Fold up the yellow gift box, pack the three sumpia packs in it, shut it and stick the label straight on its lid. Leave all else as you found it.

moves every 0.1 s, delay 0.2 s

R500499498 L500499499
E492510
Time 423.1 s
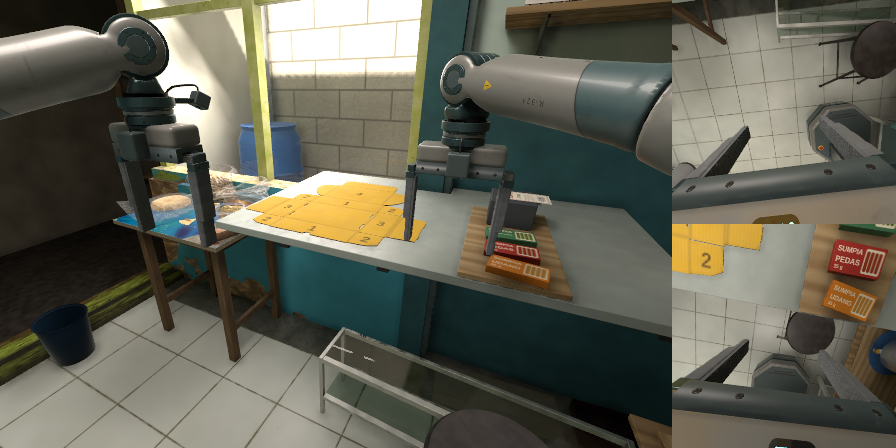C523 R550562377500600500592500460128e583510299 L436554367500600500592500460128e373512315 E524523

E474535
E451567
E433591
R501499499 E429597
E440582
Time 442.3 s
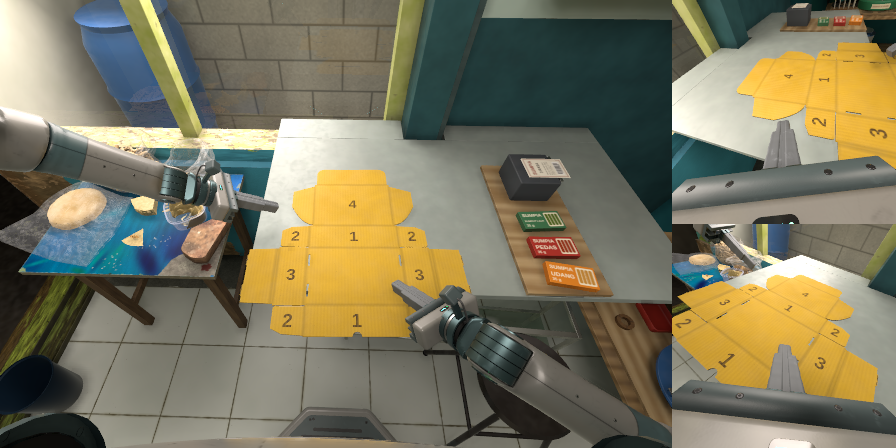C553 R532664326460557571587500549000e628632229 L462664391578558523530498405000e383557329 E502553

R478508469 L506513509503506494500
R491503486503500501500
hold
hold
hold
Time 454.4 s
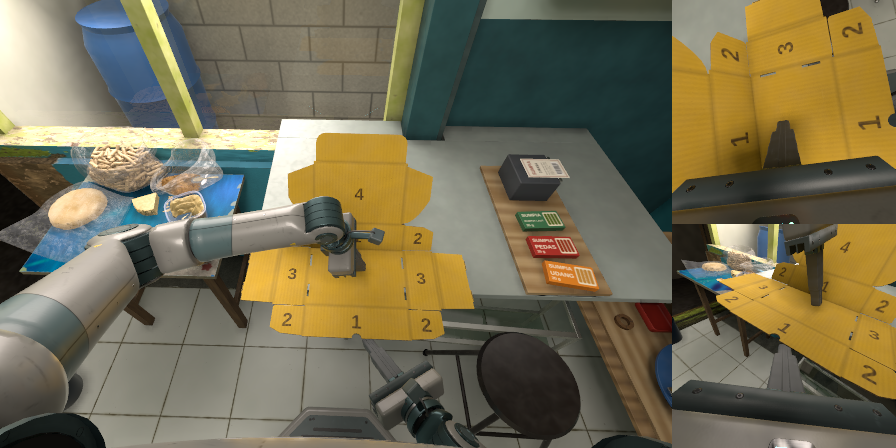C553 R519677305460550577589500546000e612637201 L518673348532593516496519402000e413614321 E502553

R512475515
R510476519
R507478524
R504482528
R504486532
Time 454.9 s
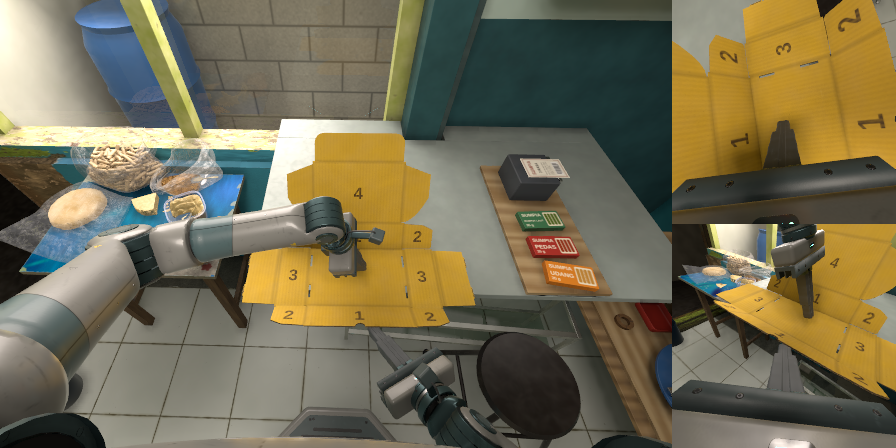C553 R522667310460551576588500547000e617637209 L518673349532593517496519402000e413614321 E502553

R503492535
R503497535e502506535
R503496533e502505534
R503493531
R503493529
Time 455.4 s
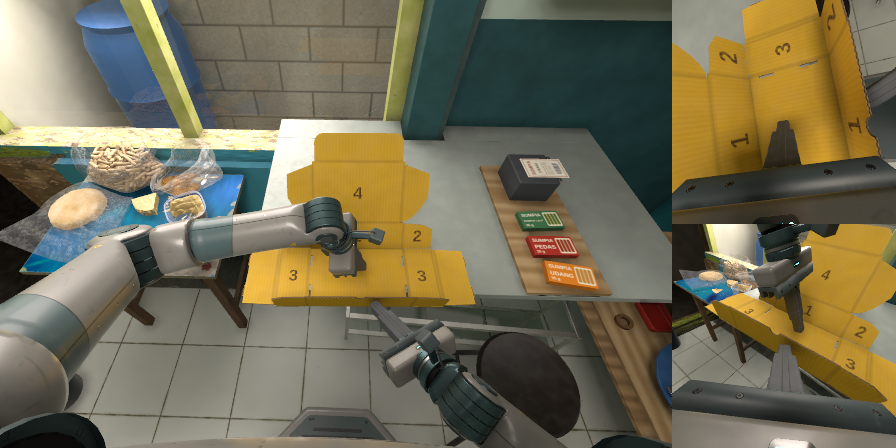C553 R522663322459550576588500547000e618639222 L518673349532593517496519402000e413614321 E502553

R502495527
R502499520
R501500511
R500501496
R500502482
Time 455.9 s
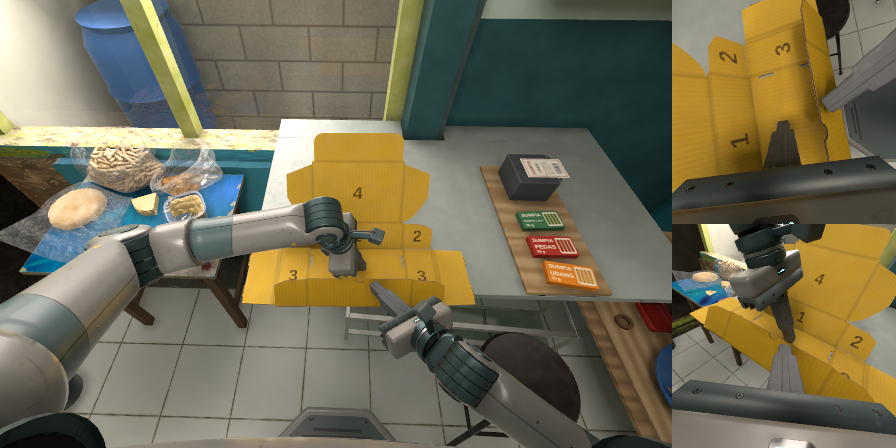C553 R523661331460551576589500547000e618640230 L518673349532593517496519402000e413614321 E502553

R499504470
R499506462 L498508496498501501540
R498508458 L499490496498501501540e504508495
R499509458 L499469491497501501540e510515491
R508507460500498500500 L500452482494500501540e516519489
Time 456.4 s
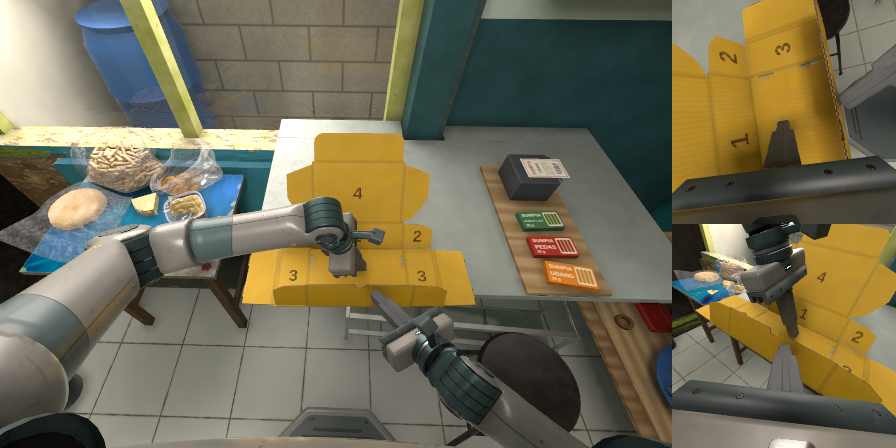C553 R523662322460550577589500546000e617639218 L518672349532593517496519402025e413614321 E502553

R517503464499495500500 L500439476491500500540e516507499
R526501468499493499500 L499444462488500501540
R529501473498491499500 L498455453487500501539e515504500
R532501479498489499500 L498476445490500501500e518525481
R532500484498486499500 L497499443e518541463
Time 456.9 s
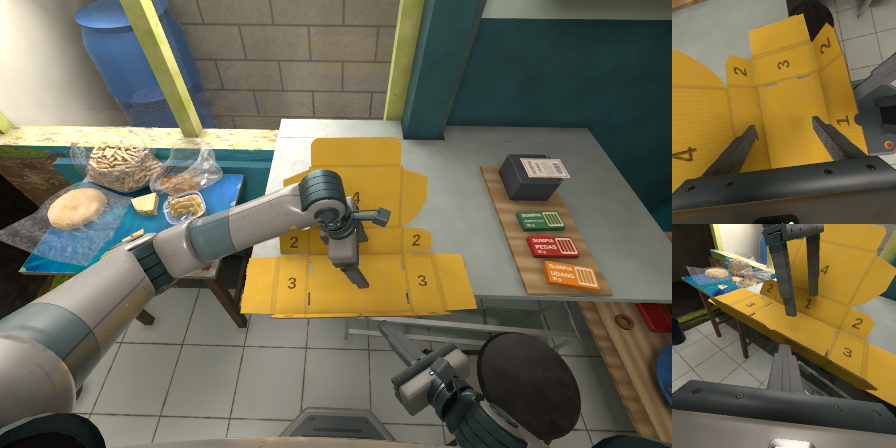C553 R528664306456551574586500551000e629627207 L518653339531595506496508400127e419618319 E502553

R531501489498484498500 L497526456497501500500e508542458
R531501494498483498500 L498546477
R530502497498483498500 L498558501
R530502499498483498500 L499559515
R529501499498483498500 L499550516
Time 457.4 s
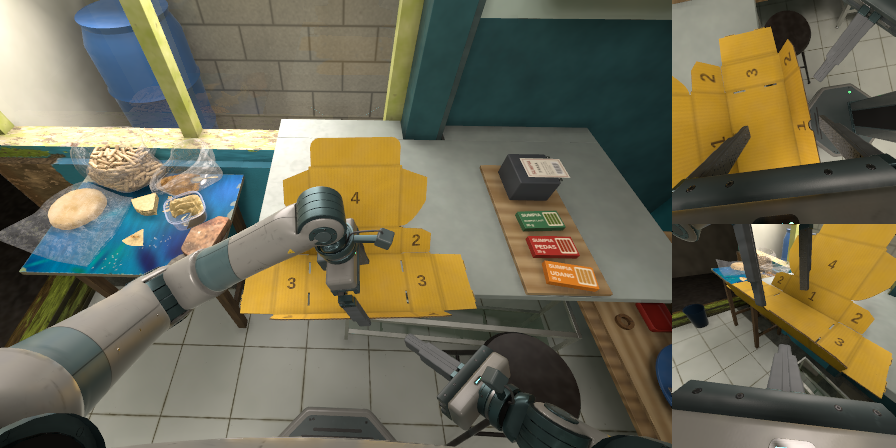C553 R541665301443554562574500568000e651604219 L517659323531595499496500400128e421632305 E502553

R528501500499483498500 L499537509500500500486
R522502502499485499500 L499522505
R516502504499488499500 L498515500
R511503507499490499500 L498514502
R509503508499491499500 L498513503496500501487
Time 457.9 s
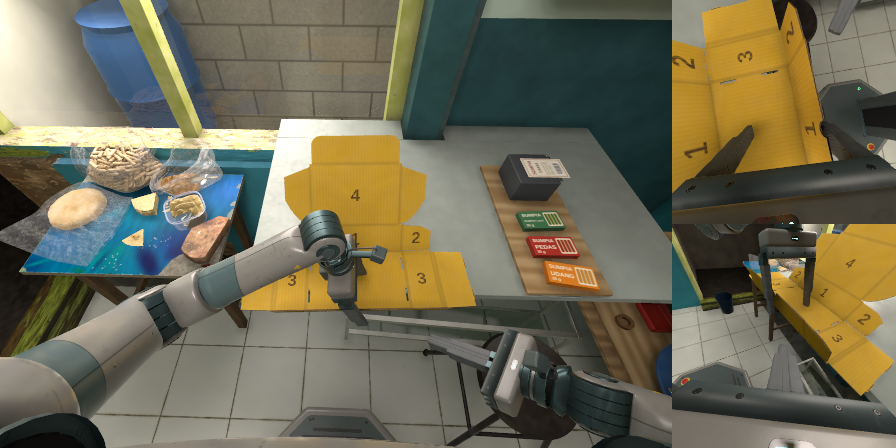C553 R552666302432556546556500583000e662585235 L517673329531595501496503400113e419635301 E502553

R506503509500492500500 L499513504
R504502508500493500500 L499513499
R502502508500494500500 L499512500
R501502509500494500500 L499512502
R501502509499494499500 L499512503
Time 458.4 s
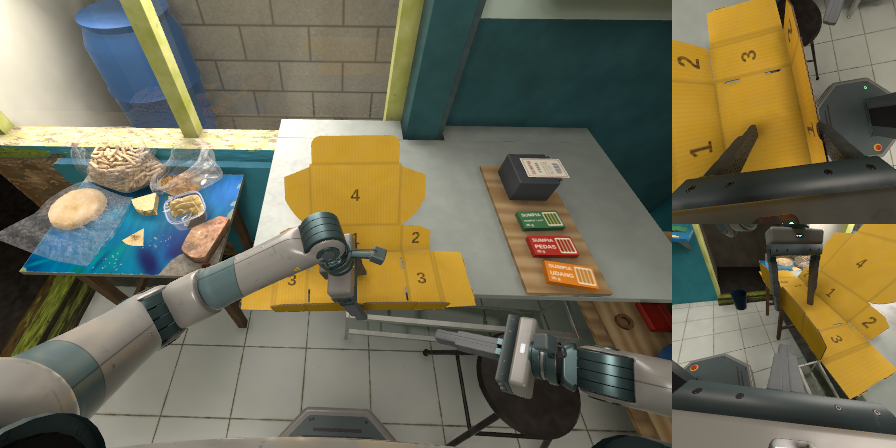C553 R555667305427557538546500589000e664578247 L517673331531595504496505400099e419634302 E502553

R502503510500493499500 L499512504494500501488
R502503511500493499500 L499512505
R502504513500492500500 L499513504
R501504512500492500500 L499513502
R502503511499493499500 L499513503
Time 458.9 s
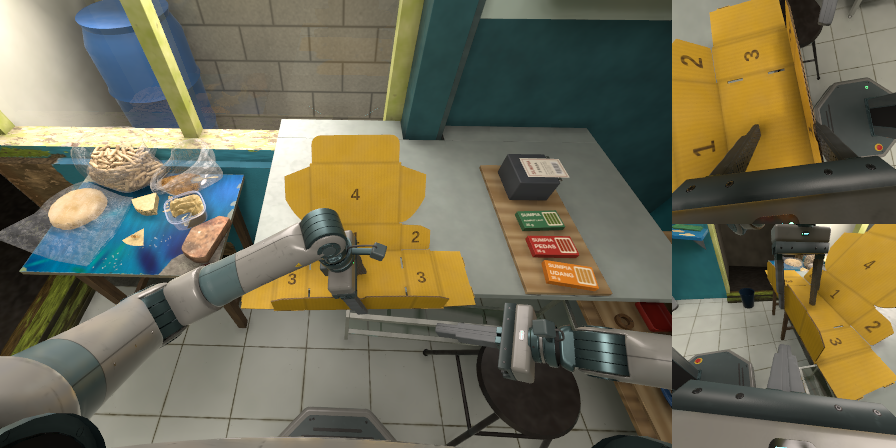C553 R556668309424557531537500593000e663573259 L517673332531595504496505400088e420634303 E502553

R501503508499495499500
R501501505
R500501502
hold
hold
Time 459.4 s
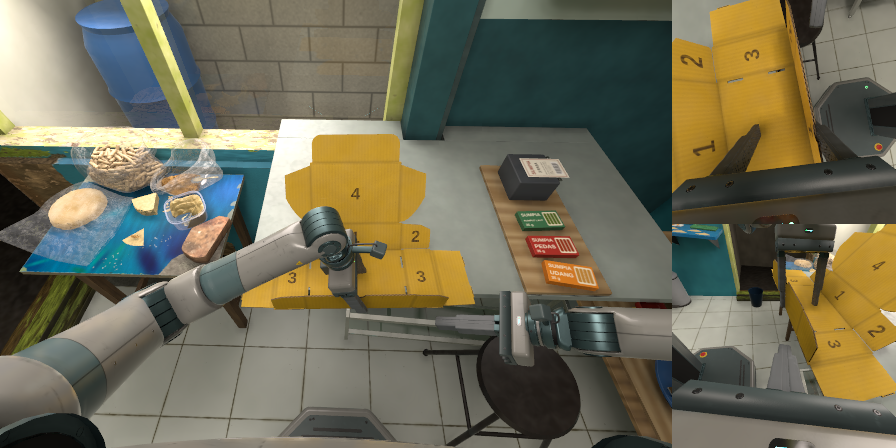C553 R557669312422557525530500595000e662570268 L517673333531595503496505400088e420634303 E502553

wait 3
R498500502
hold
hold
R499500502
hold
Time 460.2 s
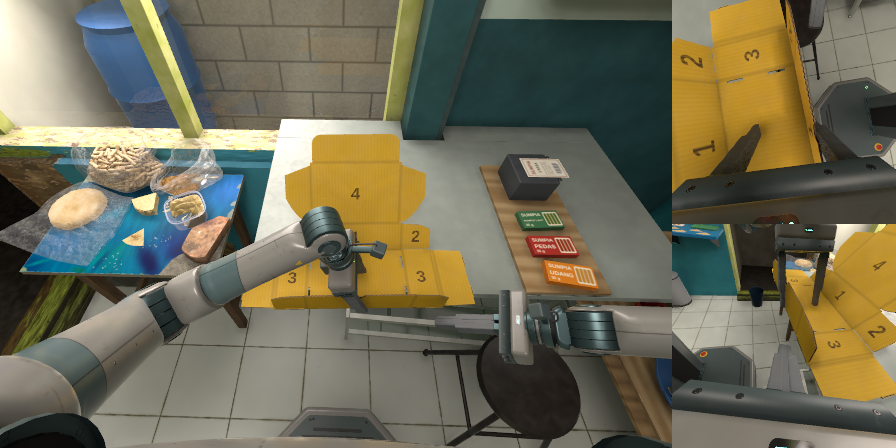C553 R557669313422557525530500595000e661570269 L517673333531595503496505400088e420634303 E502553

hold
R499501513500498500500
R499501525500497500500
R498501535500496500500
R496501538500496500500
R492500537500496500500
R486498535500496500500e481493541
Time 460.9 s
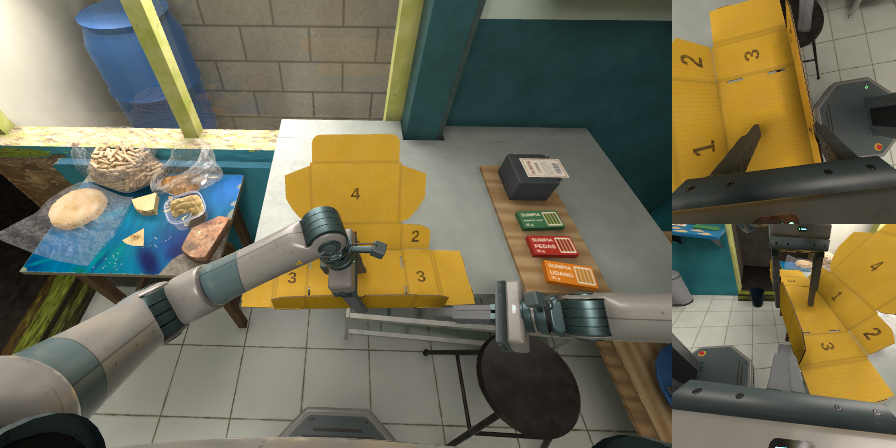C553 R557670320421557522527500596000e658568278 L517673333531595503496505400088e420634303 E502553

R479495530500494499500
R472492523500490499500
R468491514500485499500 L499513499495501500500
R465491506500481500500
R465493499500479500500e466490545
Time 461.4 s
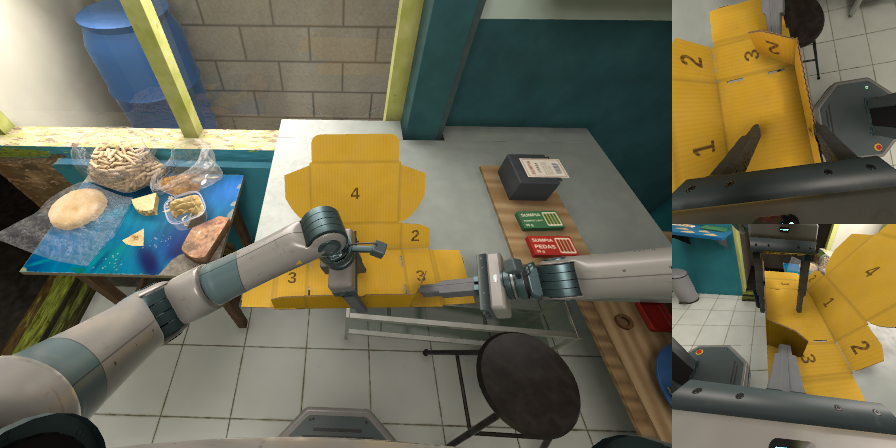C553 R549668332419557514517500598000e649564297 L517673333531595503496505400088e420634303 E502553

R465495493500478500500e467495539
R466497486500479500500e470500532
R468499482500480500500e473503527
R477500485500486500500e483505516
Re492505507
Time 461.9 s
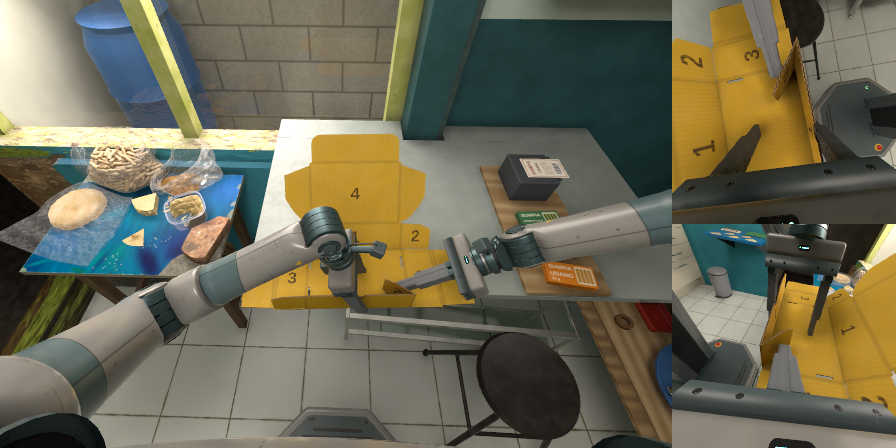C553 R536666331419557490488500599000e636562312 L517674333531595503496505400088e420634303 E502553

Re499505500
R501500500e504506495
R516498512499504500500e516507483
R535496526499508500500e527506471
R553496535500512500500e534508461
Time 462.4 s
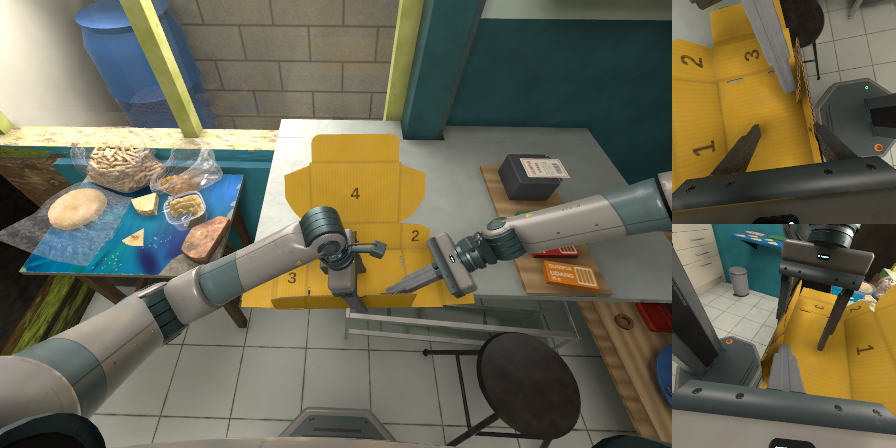C553 R532666328420557483478500598000e635564313 L517673333531595503496505400088e420634303 E502553

R561497536500512500500e533509459
R562501538500511500500e525507467
R560504541500509500500
R555506546500507500500
R548508551500505500500
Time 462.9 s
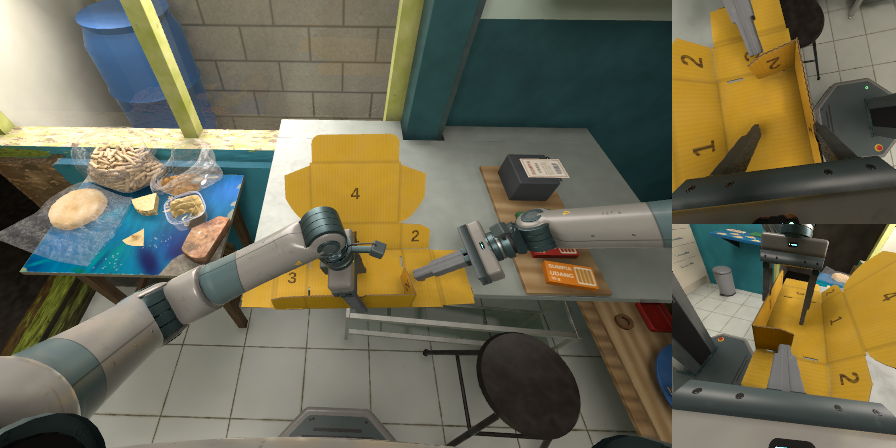C553 R553665342418557494493500600000e646567299 L517674333531595503496505400088e420634303 E502553

R534508558
R519508564
R507507569
R499507568
R487506549
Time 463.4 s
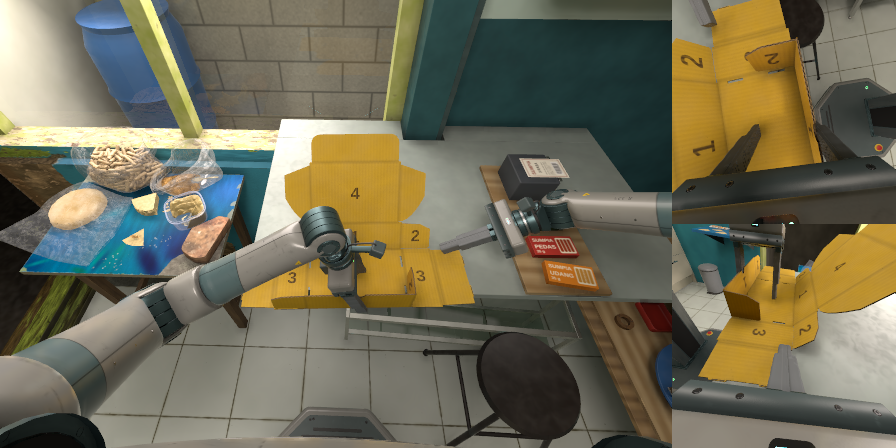C553 R569668364418557498498500600000e638573307 L517673333531595503496505400088e420634303 E502553

R475504527
R467502509e486499512
R466501500
R474501487
R483501474
